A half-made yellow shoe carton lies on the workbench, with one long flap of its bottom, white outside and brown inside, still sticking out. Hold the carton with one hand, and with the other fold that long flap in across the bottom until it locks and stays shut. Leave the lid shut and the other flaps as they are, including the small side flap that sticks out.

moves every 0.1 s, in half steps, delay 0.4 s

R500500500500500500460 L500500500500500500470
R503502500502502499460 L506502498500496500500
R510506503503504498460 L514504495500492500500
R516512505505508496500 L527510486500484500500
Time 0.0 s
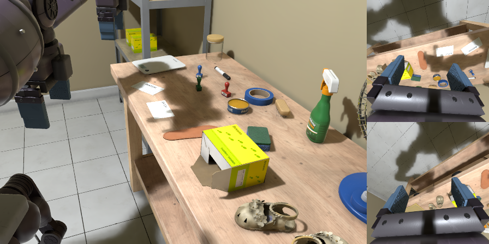C532 R441573377500600500505500600094e428546294 L451565478500600500503500600094e422538557

R526520508508514494460 L542514480500476500500
R534524511511518491460 L553518474500468500500
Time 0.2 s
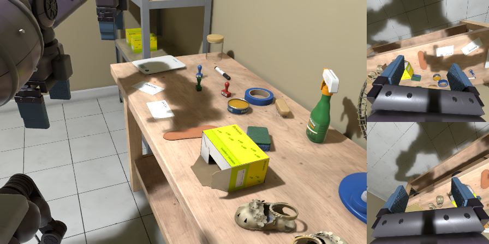C532 R441573377500600500506500600094e428546294 L451565478500600500502500600086e422538557

R538526513515520491460 L561520471500464500500
R537528515515520491462 L562520469500464500500e541494465
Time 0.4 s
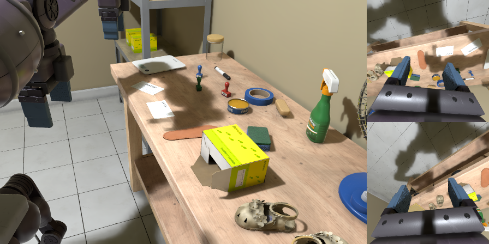C532 R443574377501600501508498600067e428547294 L454566477500600500497500600064e424538556

R537530515514520489500 L562520469500462500500e539494465
R536530517514520489500 L562520469499462498500e537496463
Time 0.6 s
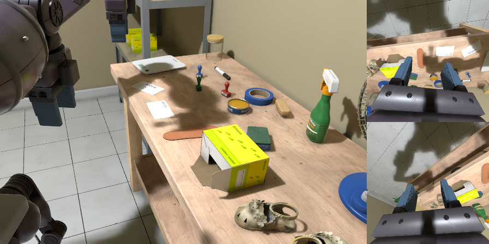C532 R446577378504600505515495599038e428549293 L459568474500600500486500599064e428538553

R536530517514520489500 L565522470499462498500
R536530517514520489500 L565520470500462497500
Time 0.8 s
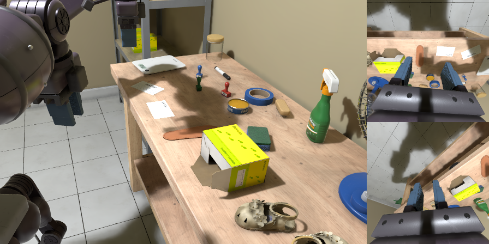C532 R449579380507599509520490597017e428549293 L464570472500600500476500597064e431538551

R535532519514520489500 L562520469502462499500
R535532519515520491500 L562520469500464500500
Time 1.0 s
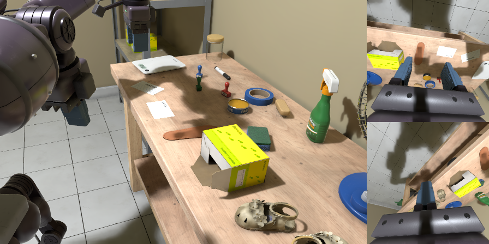C532 R453582381512598513526484595000e429551292 L471572469500600500463500593064e435537547

R533532520514522492500e508514504 L565522470500464500500e537500459
R532532521513522490500 L565520470499462498500e534500453
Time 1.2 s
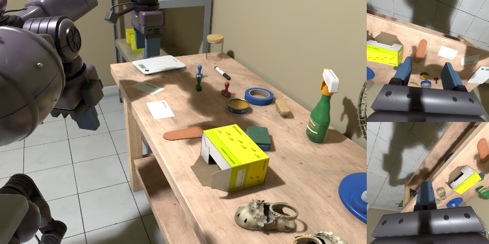C532 R457586383517597517533478592000e429553292 L478574466500600500450500587064e439537544

R531532524514520489500 L562520469499462498500e531502455
R530534522514520489500 L562522469499462498500
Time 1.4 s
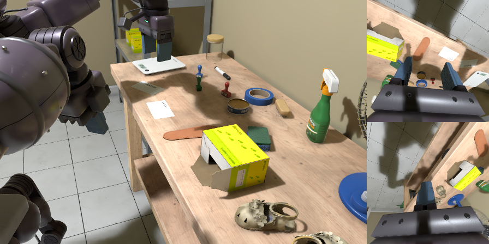C532 R461589385522595520538473588000e430555292 L485576463500600501439499579064e443537539

R532534521515520491500 L565522470500462500500
R531534524515520491500 L564520471500462500500
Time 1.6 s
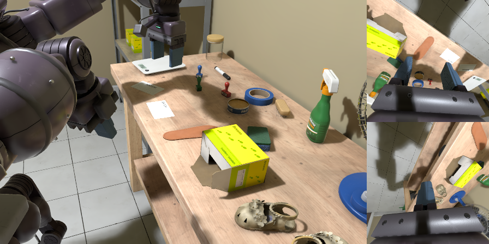C532 R465593388528593523546466582000e432558293 L493579459500600500426500568064e449538532

R530536525514520489500 L562520469502464499500
R528536526514520489500 L562520469500464497500
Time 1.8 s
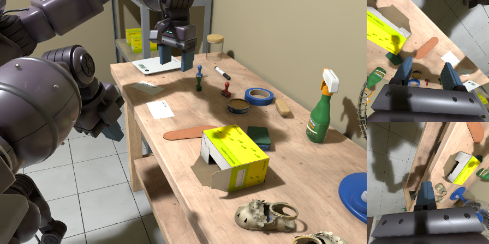C532 R468597390533591526550460577000e433560294 L500581456500600500418500557064e452538527

R527536525514520489500 L564520468499462498500
R528536526513522490500 L565520470499462498500e525508440
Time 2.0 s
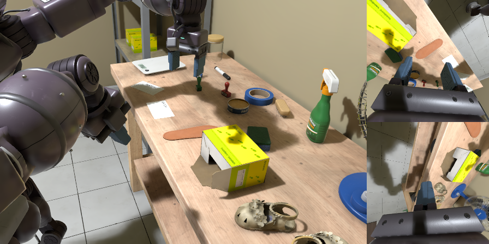C532 R472601392538588528554454571000e435563295 L507583453499600500410499545064e456540522

R526538528513522490500 L564522471500462500500
R526538528514520489500 L562520469500462500500
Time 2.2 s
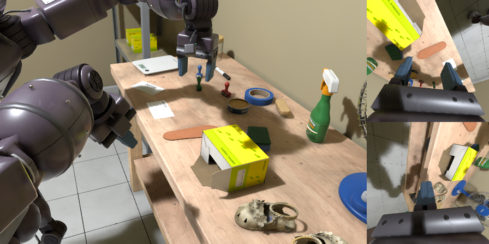C532 R474604395542586529556450566000e436565296 L512585450500600501407499536064e458540519

R525538529515520491500 L562520469502462499500
R525538532515520491500e523544530 L565520470500464497500
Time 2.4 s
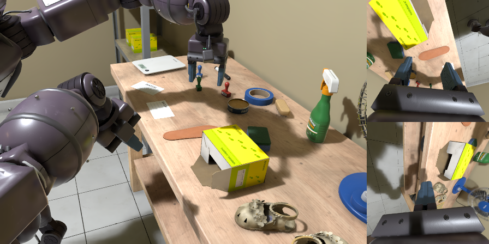C532 R477607397548583530559445559000e439569298 L518587447500600500402500522064e461542513

R525540532513520490500 L565520470500464497500
R522538528513520490500 L561520471499464498500
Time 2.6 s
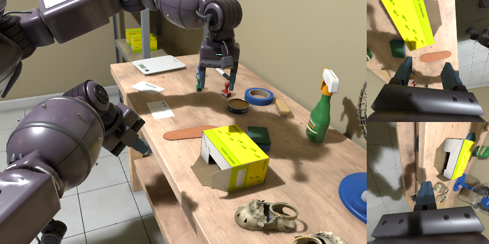C532 R480612401554578530561439550000e443576302 L527589443499600500400499505064e465544503

R519536528513520490500 L556518471500466500500
R514530525509514493500 L547514479502472499500
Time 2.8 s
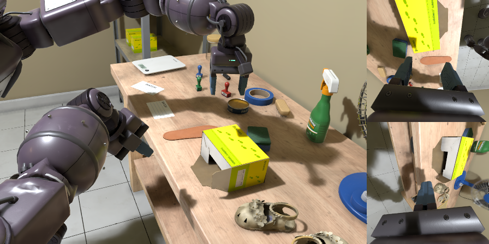C532 R482615403558576530563435543000e444578303 L532591441500600500400500494064e466545499

R511522517506510495500 L533510484502482499500
R506510508505506496500 L519504492499490498500
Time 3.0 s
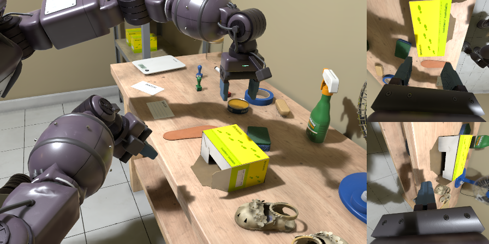C532 R485621407564571529563430534000e447585308 L540593437500600500402500478064e469550486

hold
hold
